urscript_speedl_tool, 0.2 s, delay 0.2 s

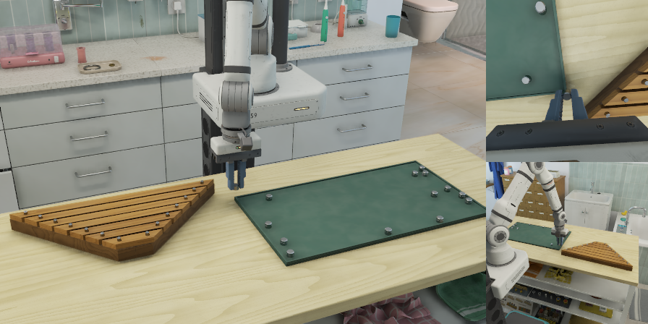R -13 690 1261, 0 100 0, -94 0 -35, 14. Base. Camera 746, 0 45 89, 100 -1 0

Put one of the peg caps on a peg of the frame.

speedl(in_tool([-0.022, 0.224, -0.061, 0.00, 0.00, 0.00]), a=5)
rq_move(255)
set_base([0.000, 0.000, 0.00])
